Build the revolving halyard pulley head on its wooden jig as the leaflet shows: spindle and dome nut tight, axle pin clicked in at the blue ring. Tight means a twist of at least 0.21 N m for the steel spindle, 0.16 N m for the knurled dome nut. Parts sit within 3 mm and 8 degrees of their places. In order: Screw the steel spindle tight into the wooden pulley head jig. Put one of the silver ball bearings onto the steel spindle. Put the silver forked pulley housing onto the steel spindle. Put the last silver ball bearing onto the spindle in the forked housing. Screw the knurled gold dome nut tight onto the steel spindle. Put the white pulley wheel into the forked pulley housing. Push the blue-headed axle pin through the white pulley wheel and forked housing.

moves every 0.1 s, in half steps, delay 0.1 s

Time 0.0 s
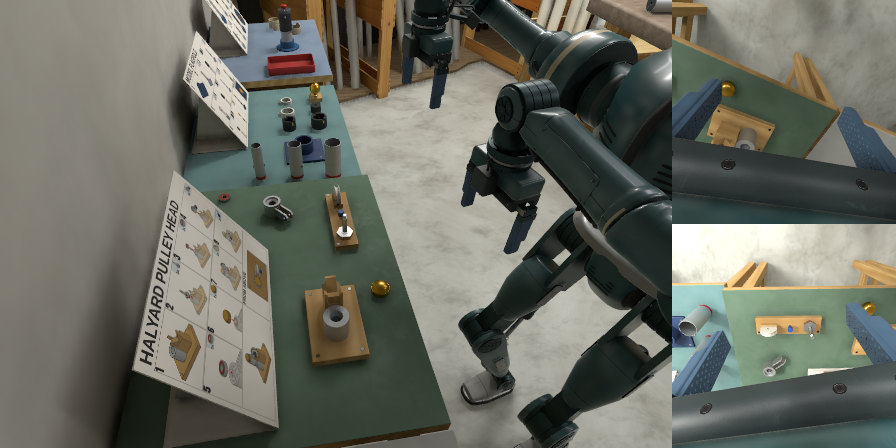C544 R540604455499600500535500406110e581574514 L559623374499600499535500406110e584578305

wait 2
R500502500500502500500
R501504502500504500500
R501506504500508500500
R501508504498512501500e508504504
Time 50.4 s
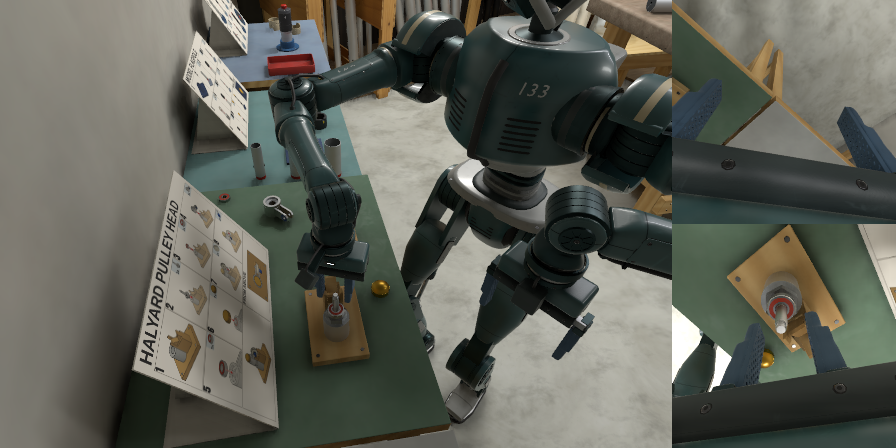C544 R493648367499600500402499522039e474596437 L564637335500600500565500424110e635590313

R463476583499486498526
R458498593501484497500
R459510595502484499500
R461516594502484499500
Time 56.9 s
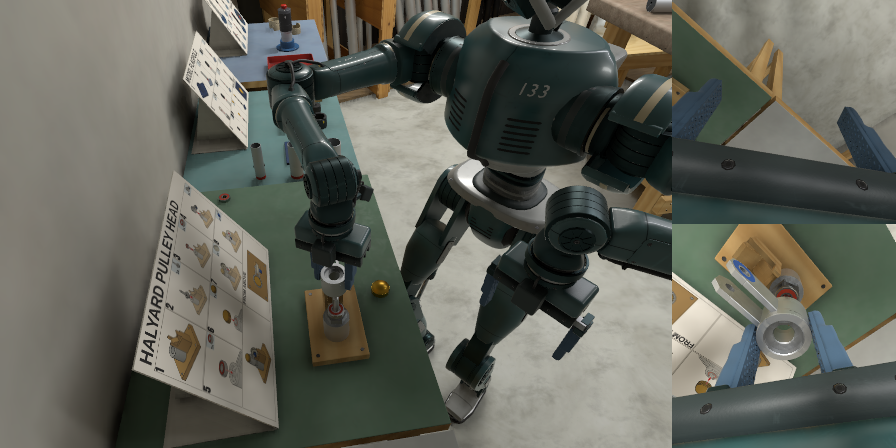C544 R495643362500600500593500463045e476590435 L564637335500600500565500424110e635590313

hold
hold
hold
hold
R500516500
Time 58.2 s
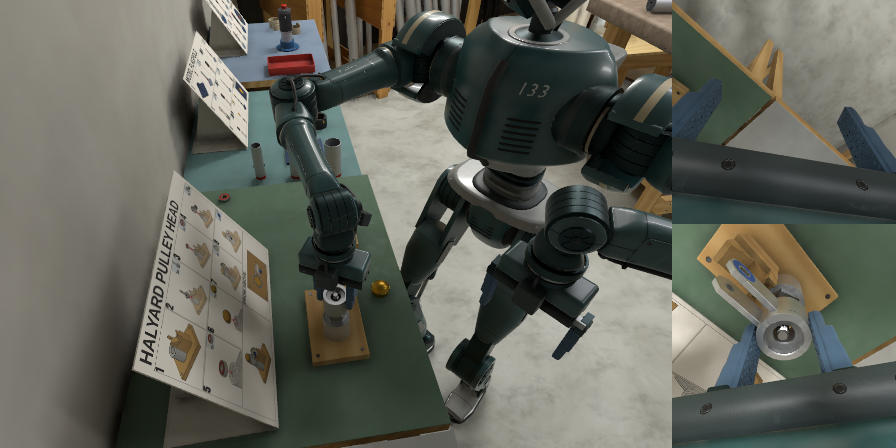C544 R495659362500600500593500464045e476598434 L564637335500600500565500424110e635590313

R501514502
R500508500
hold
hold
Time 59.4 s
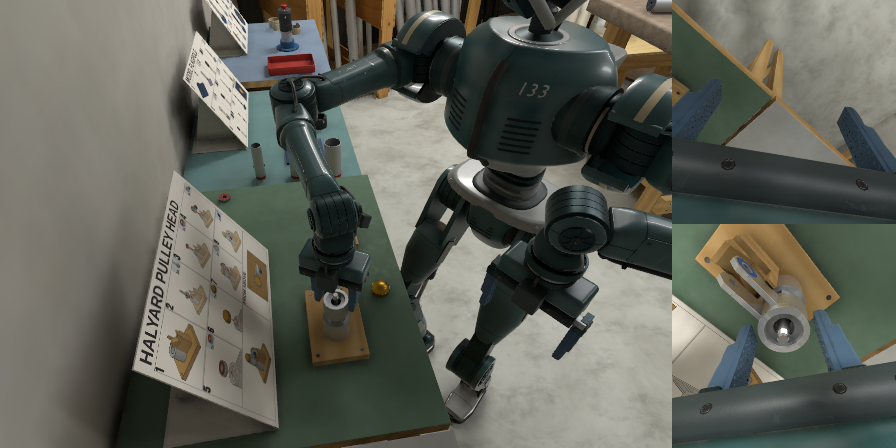C544 R494653363500600500592500462054e476596435 L564637335500600500565500424110e635590313

R467438545500512500497
R452470568500518500500
R442498582502522499500
R437510587502524499500
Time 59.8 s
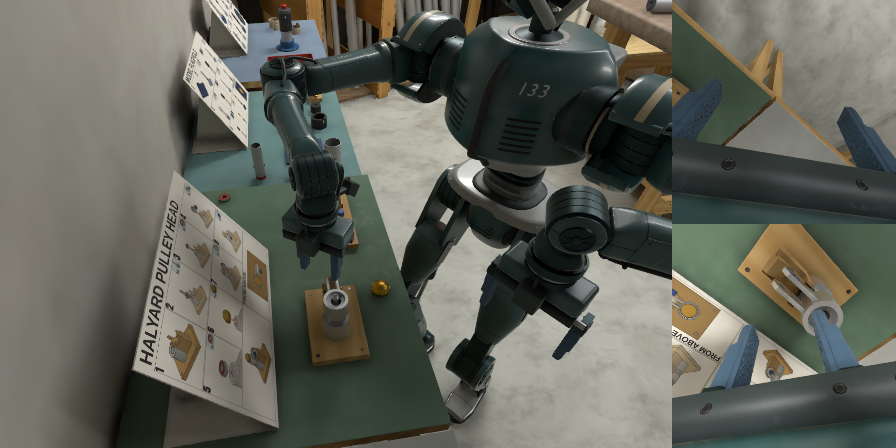C544 R483647379500600500586500449051e469592449 L564637335500600500565500424110e635590313

R439516587500524500500
R440520584500522500500
R440520584502522499500
R440520584502524499500
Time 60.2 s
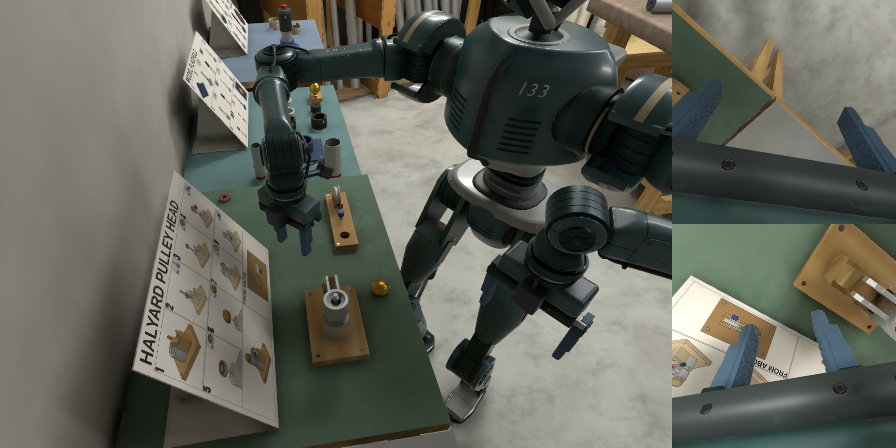C544 R471651395500600500578500437051e465594470 L564637335500600500565500424110e635590313

R440520584500524500500
R440522584500522500500
R438520585500522500500e509496575
R438520585500524500500
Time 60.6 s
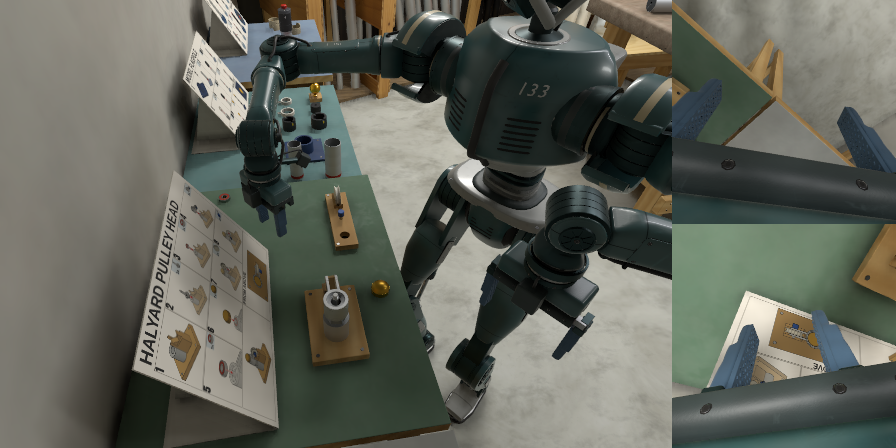C544 R458655413500600500565500424051e466595488 L564637335500600500565500424110e635590313

R438518585500524500500
R441520586502524499500
R440520584502522499500
R440520584500522500500
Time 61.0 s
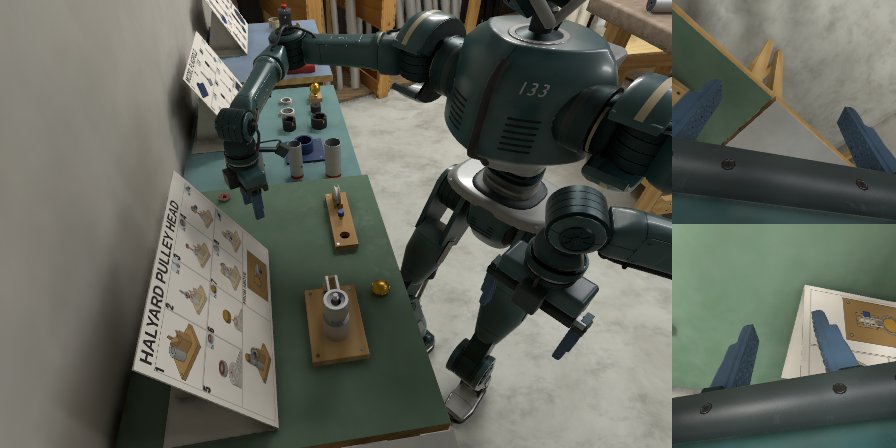C544 R445660432501600500551500414051e470595502 L564637335500600500565500424110e635590313

R438520585501524502500
R438520585501524502500
R440520584500522500500
R440522584500522500500
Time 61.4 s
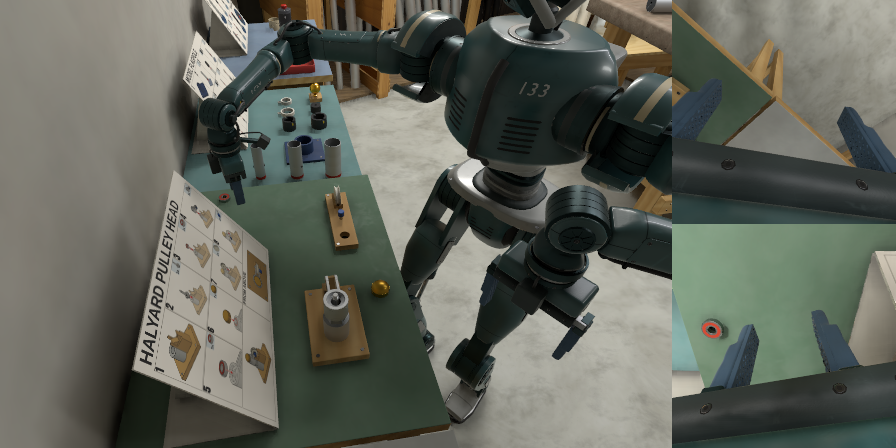C544 R431664450500600500535499406051e474596511 L564637335500600500565500424110e635590313

R440528582501524502500
R443534579501524502500
R452534568500520500500
R465528550500514500500
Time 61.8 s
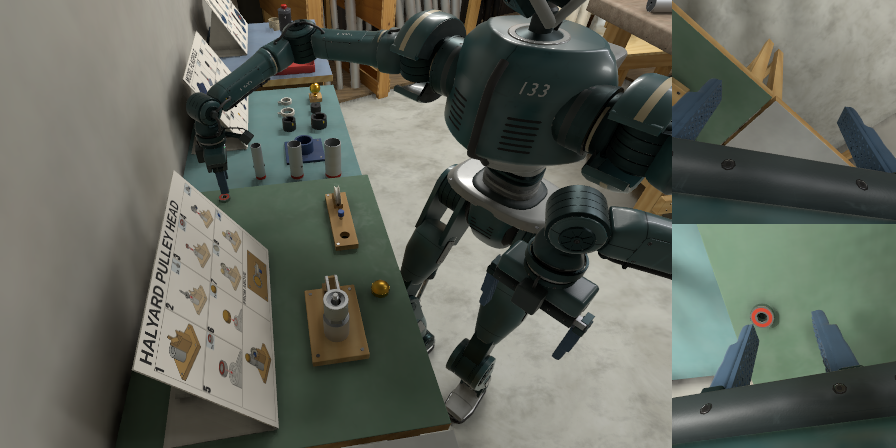C544 R419671467500600500519499402051e475597513 L564637335500600500565500424110e635590313

R480518528501508502500
R493508511503504501500
hold
R499500498500500500500
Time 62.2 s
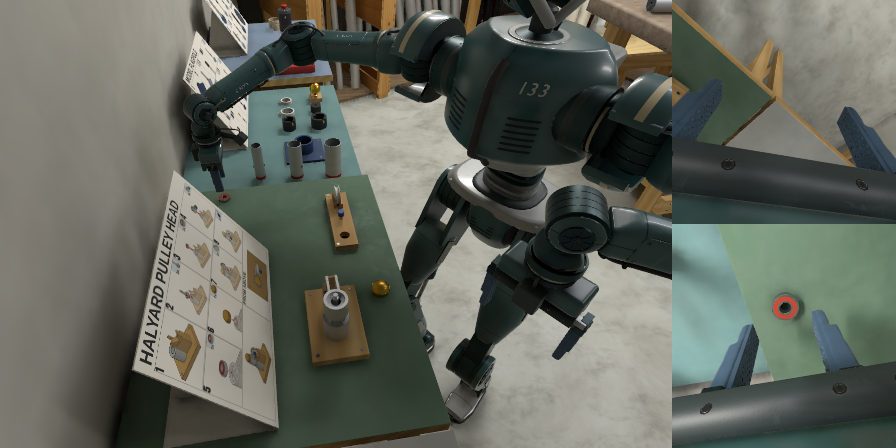C544 R417673471500600500515500401051e475598513 L564637335500600500565500424110e635590313

hold
hold
R500514500
R499528498
R502540499e494506489
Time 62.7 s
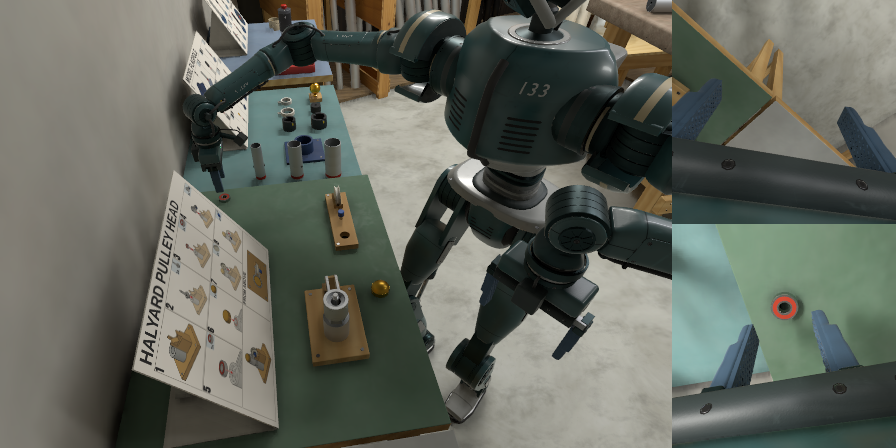C544 R417675471500600500515500401051e475599512 L564637335500600500565500424110e635590313

R500546500e493504486
R500540500e496510489
R500532500
R501518502
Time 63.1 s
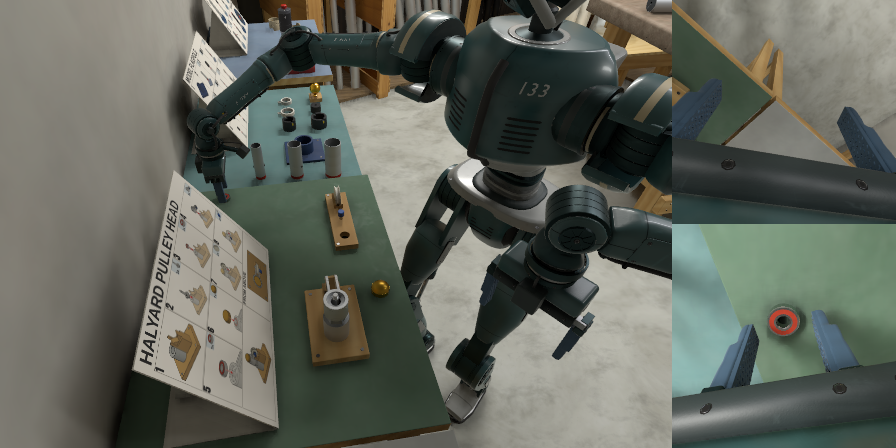C544 R417685471500600500515500401051e474601510 L564637335500600500565500424110e635589313

hold
hold
R500500500500500500460
R499500498500500500460
R499500498500500500460
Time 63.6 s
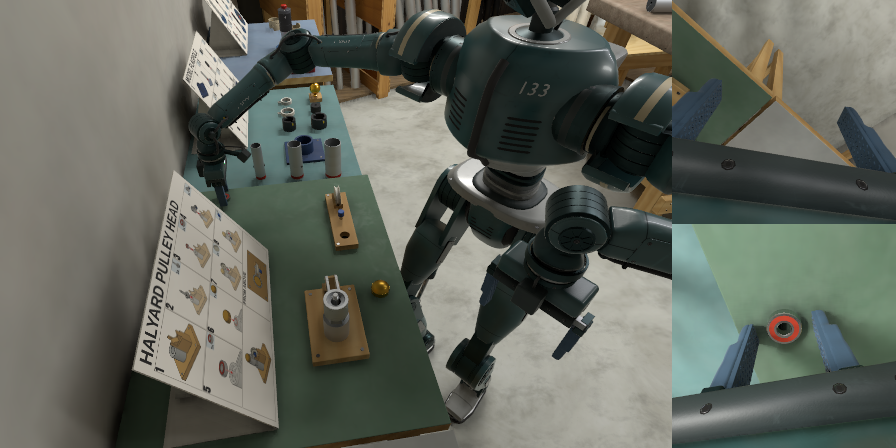C544 R417686471500600500515500401051e474601509 L564637335500600500565500424110e635589313

hold
hold
hold
R500500500500500500460
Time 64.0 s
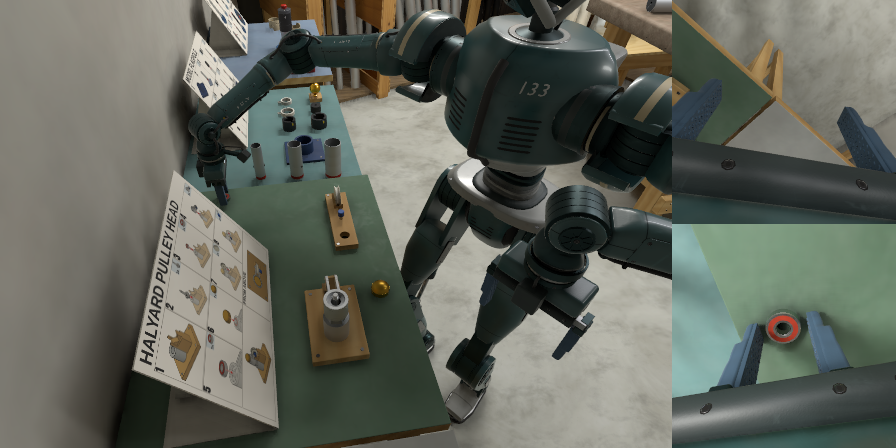C544 R417686471500600500515500401034e474601509 L564637335500600500565500424110e635589313

R500500500500500500466
hold
hold
R500496500
R500480500
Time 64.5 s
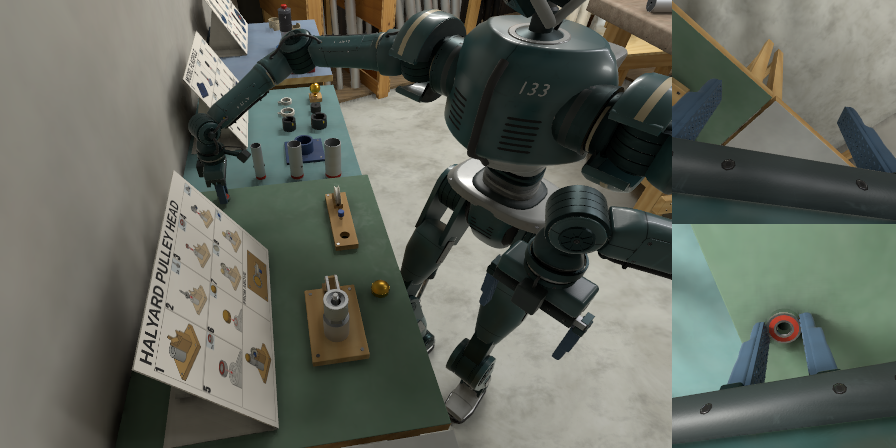C544 R417685471500600500515500401030e474601509 L564637335500600500565500424110e635589313

R501462497
R513446483
R527438463
R543448441
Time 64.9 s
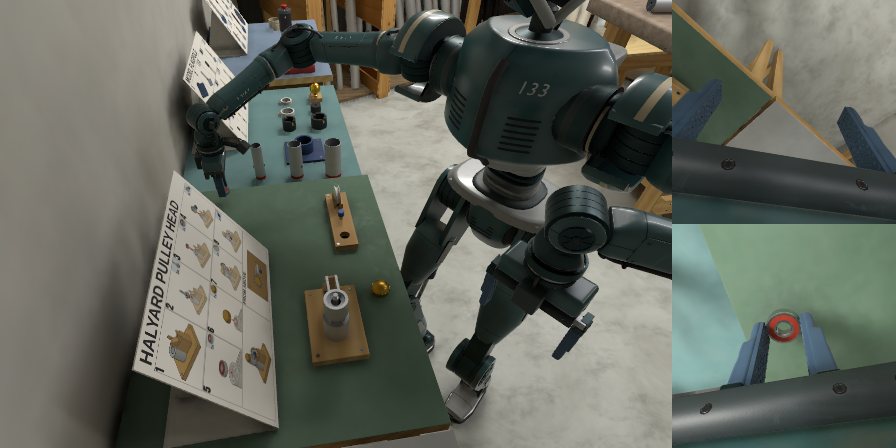C544 R421673465500600500515500401030e475598512 L564637335500600500565500424110e635589313

R553462427
R558470418
R560472416
R558472418
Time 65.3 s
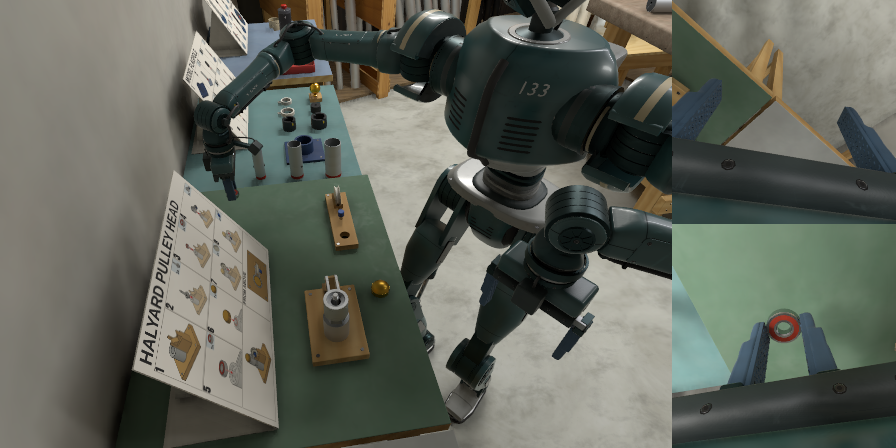C544 R433666448500600500515500401030e474597510 L564637335500600500565500424110e635589313

R560472416e485494469
R560472416e482492462
R558472418500500500500e480490454
R558470418e480494450
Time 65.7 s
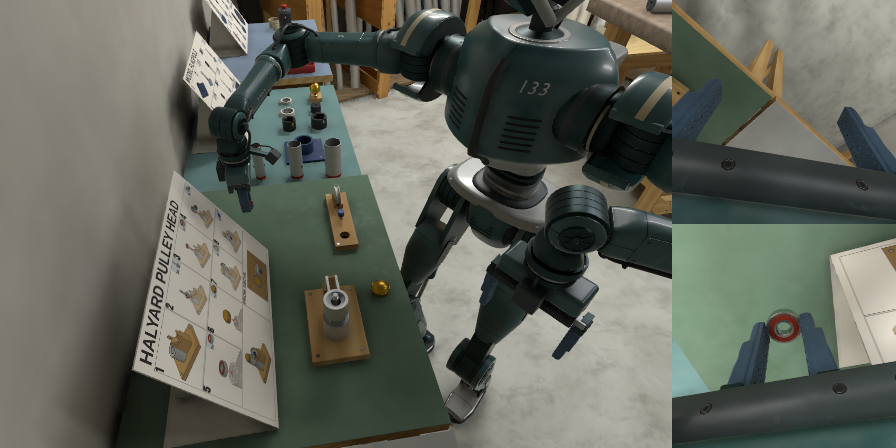C544 R446660429500600500515500401030e470595502 L564637335500600500565500424110e635590313

R558470418
R560470418
R560472418
R558472416
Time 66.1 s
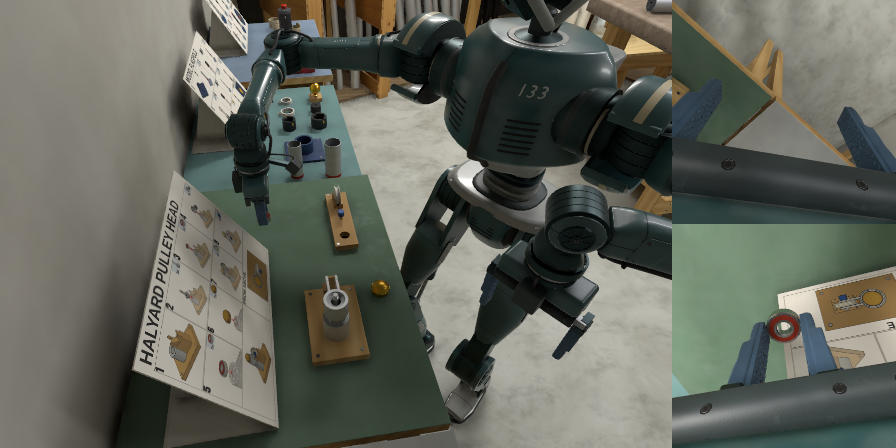C544 R458655414500600500515500401030e466595488 L564637335500600500565500424110e635590313

R558472416
R558470418
R560470418
R558474416
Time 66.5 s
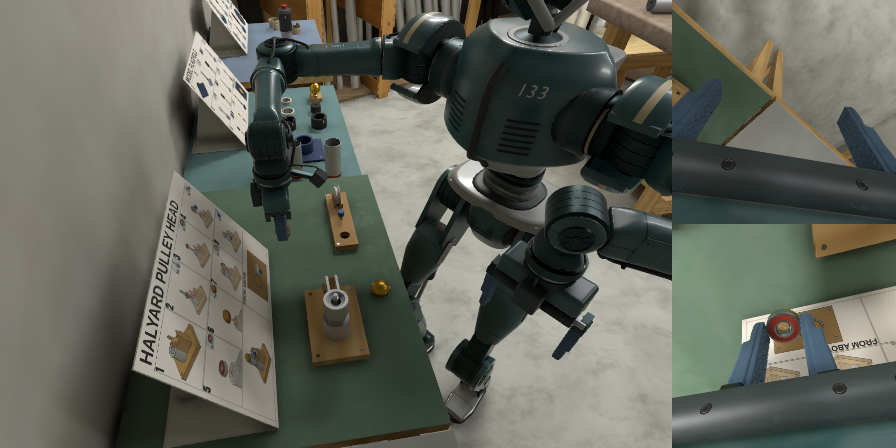C544 R471648396500600500515500401030e465593470 L564637335500600500565500424110e635590313

R560480416
R562486415
R562492415
R560502416
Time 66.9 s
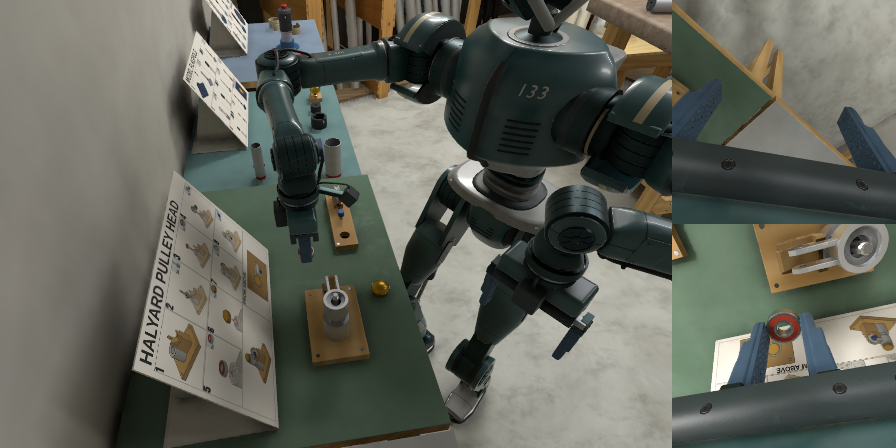C544 R484645377500600500515500401030e469592450 L564637335500600500565500424110e635590313

R556508419e534496416
R547508435
R532504457
R516504480
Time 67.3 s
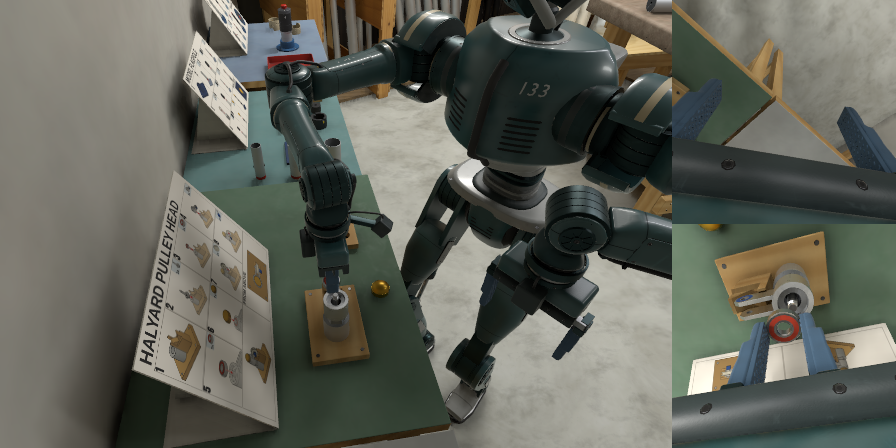C544 R494646363500600500515500401030e475592436 L564637335500600500565500424110e635590313

hold
hold
R498500501
R498502501
R498512501501500502500
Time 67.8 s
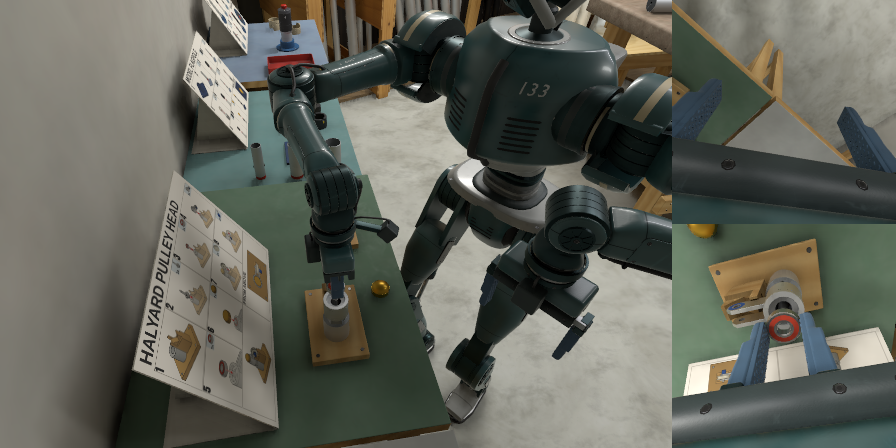C544 R495647362501600500515500401030e476592435 L564637335500600500565500424110e635590313

R498522501
R500526500
R500522500
R500520500
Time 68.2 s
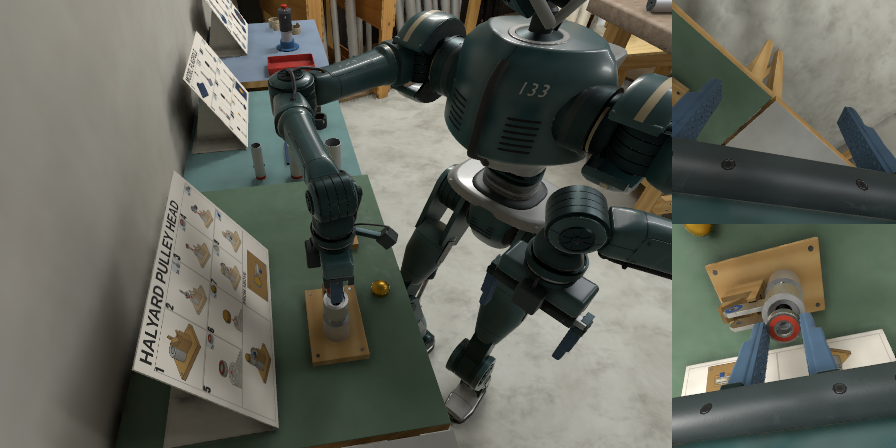C544 R495652362500600500515500401030e476594435 L564637335500600500565500424110e635590313

R500520500
R500518500
R500514500
hold
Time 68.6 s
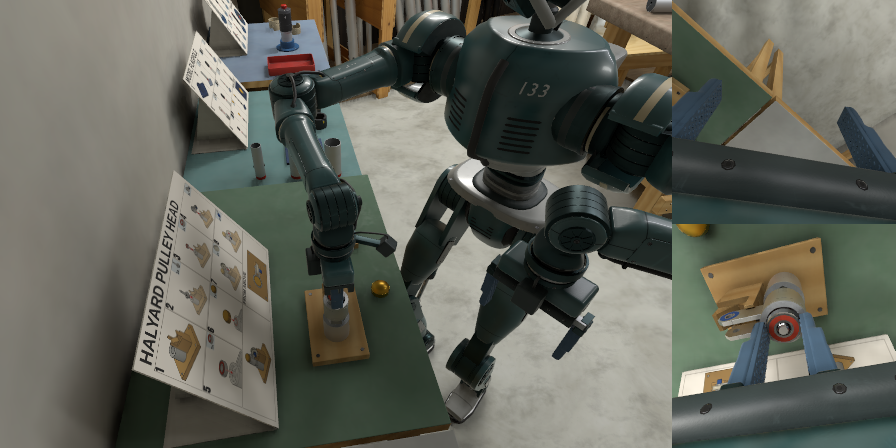C544 R495655362500600500515500401030e476596435 L564637335500600500565500424110e635590313

R499504498
hold
hold
R500500500
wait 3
R500500500500500500514
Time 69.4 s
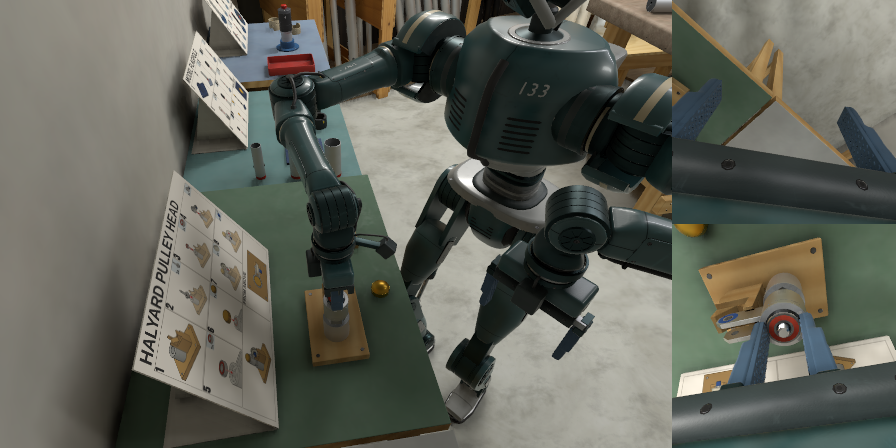C544 R495656362500600500515500401030e476596435 L564637335500600500565500424110e635590313

R500500500500500500510
hold
hold
R500494500
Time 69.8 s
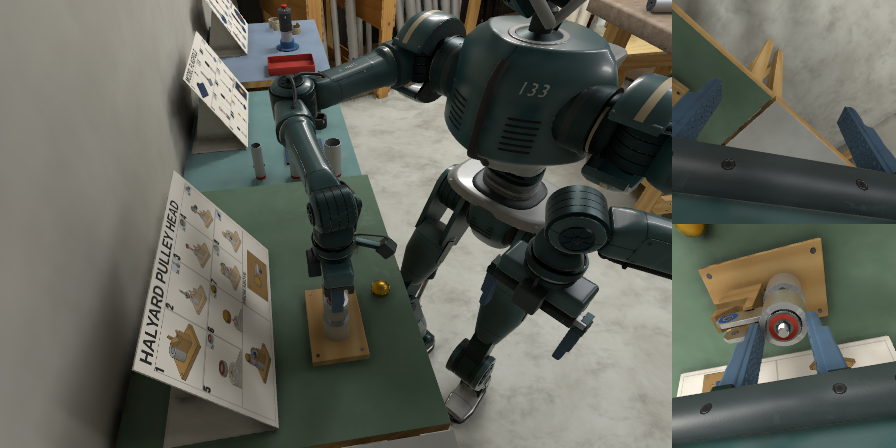C544 R495656362500600500515500401040e476596435 L564637335500600500565500424110e635590313

R500480500
R506466506500496500500
R524458528500484500500
R539466546500474500519
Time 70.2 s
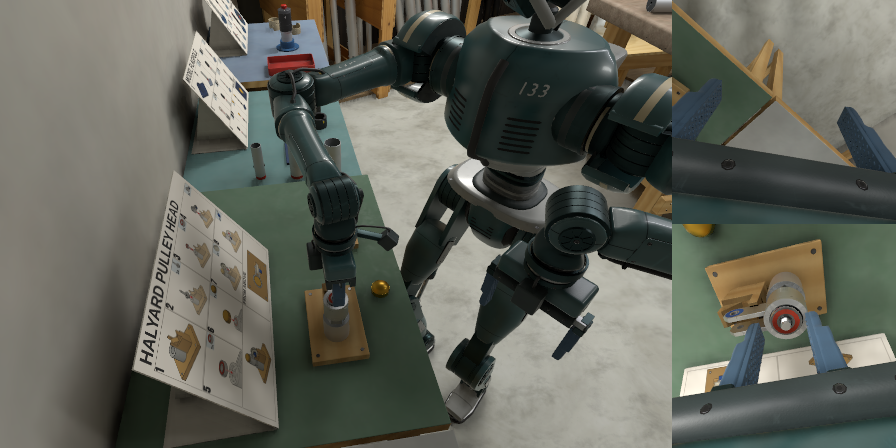C544 R498648366500600500522500403040e475593437 L564637335500600500565500424110e635590313

R546490554500468500500
R549514555502466499500
R546532552502466499500
R542544547502466499500
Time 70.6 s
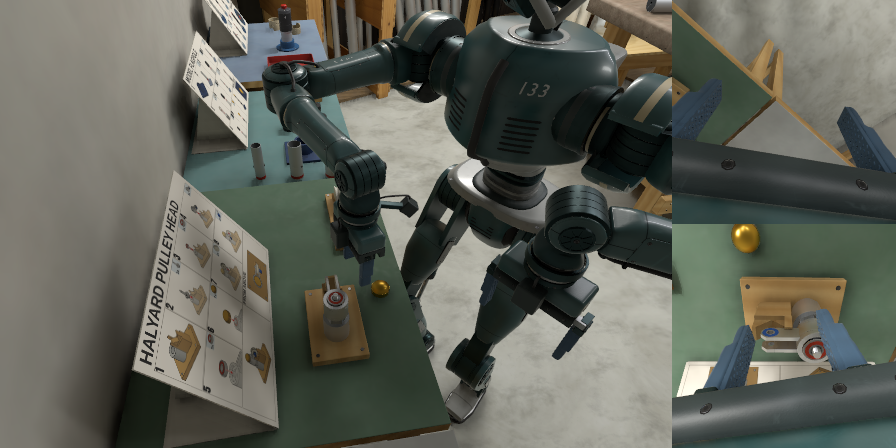C544 R507651377499600500543500410059e472594443 L564637335500600500565500424110e635590313

R539556544499466498500
R535562541499466498500
R535564541502464499500
R532560538502468499500
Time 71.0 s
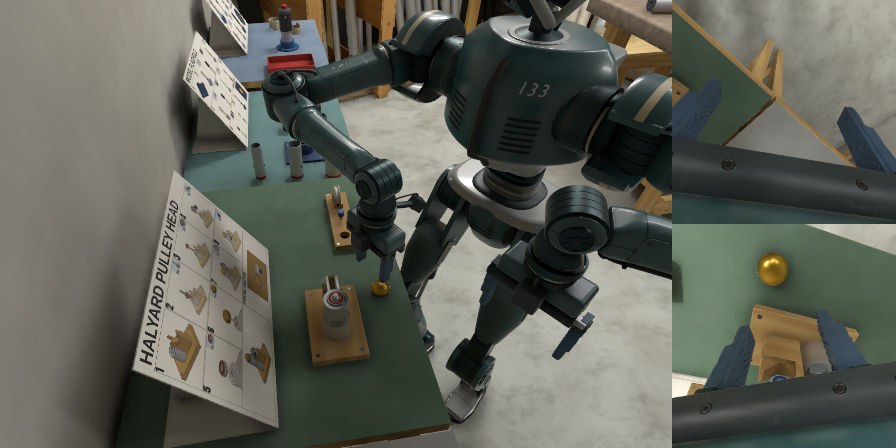C544 R515664386500600500565500424059e471600446 L564637335500600500565500424110e635590313

R524548528500476500500
R517530517500484500500
R510514509500492500500
hold
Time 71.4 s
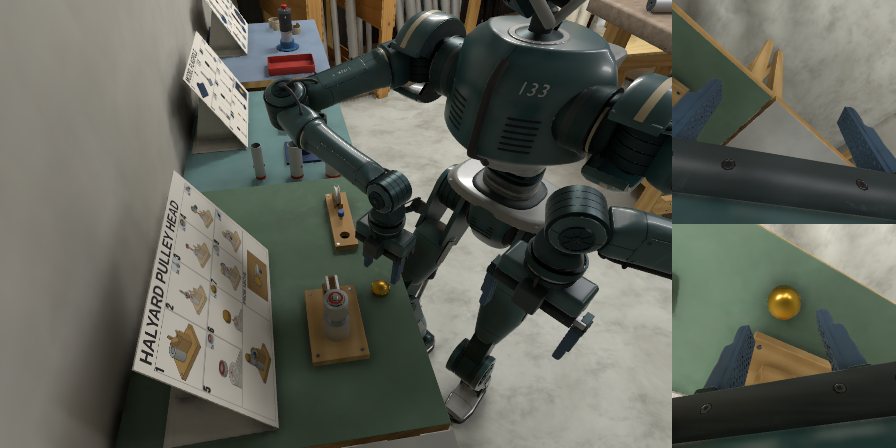C544 R519671390500600500575500434059e471604446 L564637335500600500565500424110e635590313

hold
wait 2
R497518499
R497538499
R500550500
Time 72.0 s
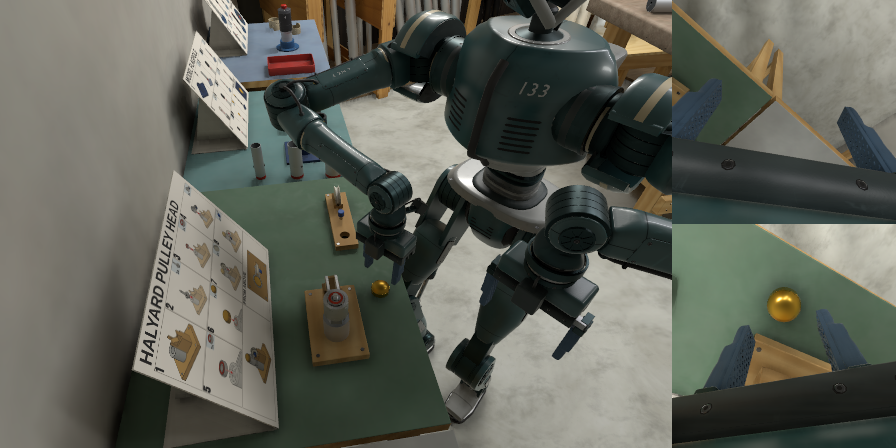C544 R519674390500600500575500433059e472606446 L564637335500600500565500424110e635590313

R500552500
R502546499
R502538499
R500522500
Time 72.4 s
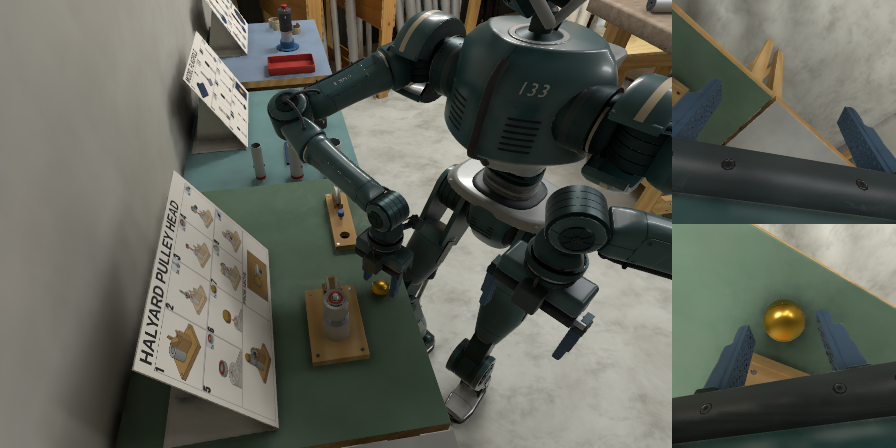C544 R519684390500600500575500433059e473611446 L564637335500600500565500424110e635590313

hold
hold
hold
R500500500500500500460
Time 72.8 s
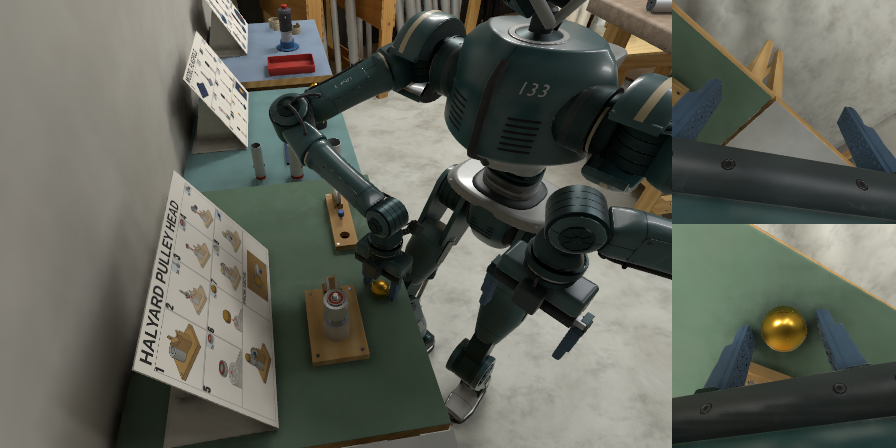C544 R519686390500600500575500433058e473612446 L564637335500600500565500424110e635590313

R500500500500500500460
R500500500500500500460
R500500500500500500460
R500500500500500500490
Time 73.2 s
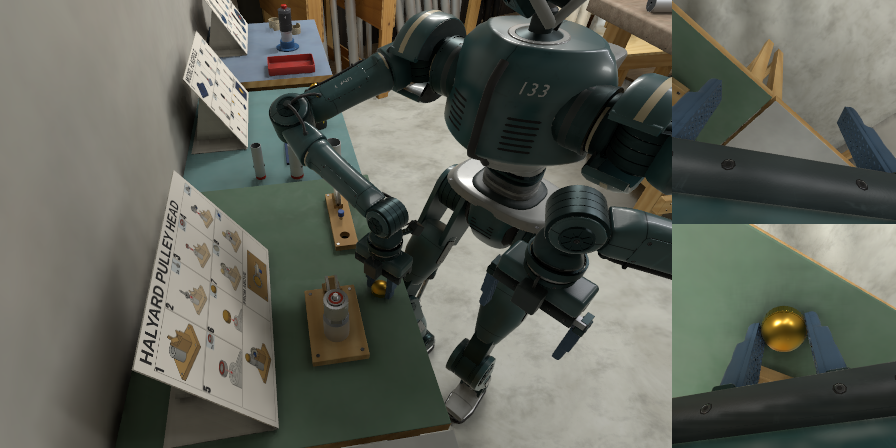C544 R519686390500600500575500434039e473612446 L564637335500600500565500424110e635590313

R500500500500500500490
R500490500500500500490
R500470500
R499446496500496500500
R495426491501488497500
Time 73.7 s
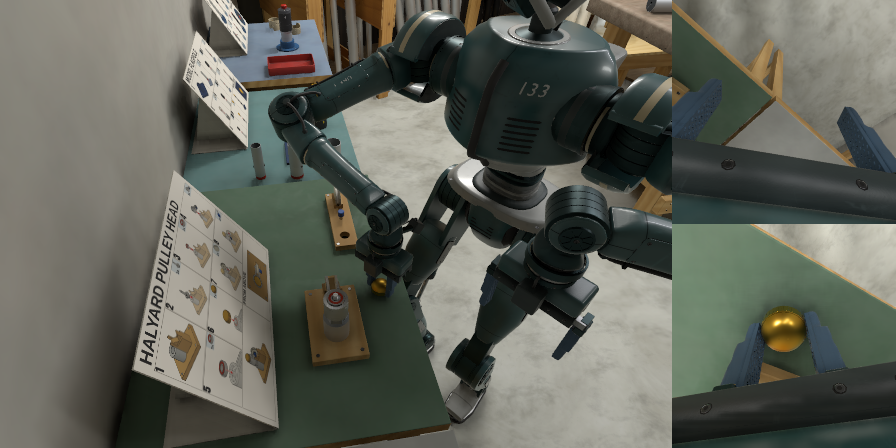C544 R519680390500600500575500434039e472609446 L564637335500600500565500424110e635590313

R486416484502478499500
R479416477500470500500
R478420474500466500500
R476424472502464499500
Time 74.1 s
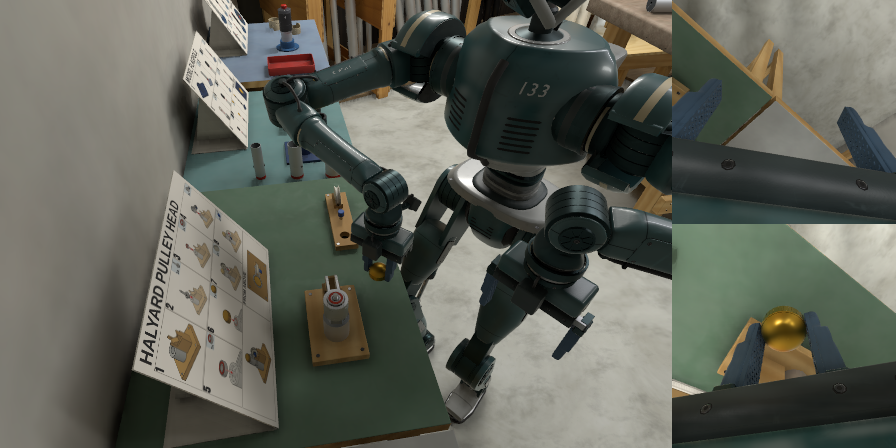C544 R515662385500600500587500451038e471598445 L564637335500600500565500424110e635590313

R472432469502464499500
R471442466500464500500
R465454459500464500500
R461468454500464500500
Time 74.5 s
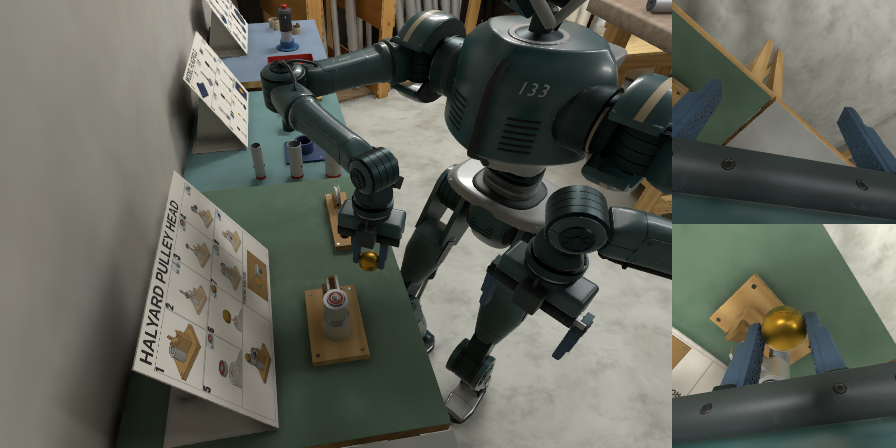C544 R508649378500600501597500477038e472591443 L564637335500600500565500424110e635590313

R454482448500464500500
R451494443500462500500
R451502445498466501500
R461506456498474501500
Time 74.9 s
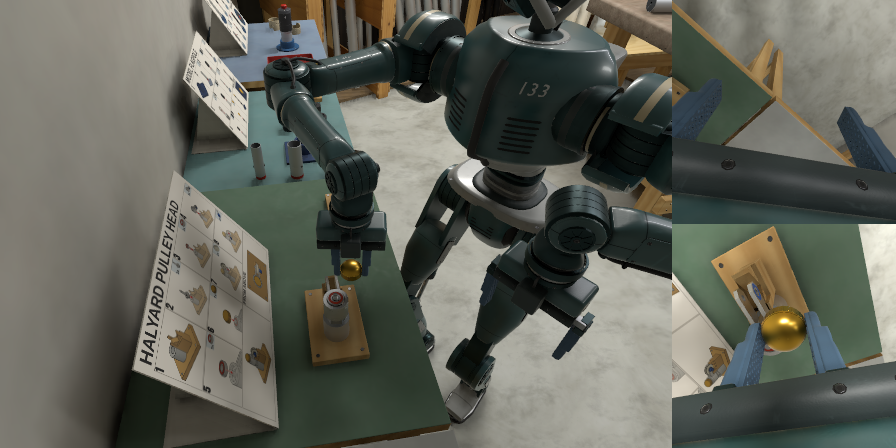C544 R498647366500600501600500504038e475591437 L564637335500600500565500424110e635590313

R476506472498484501500
R489504487
R497502497500498500500
R500500500
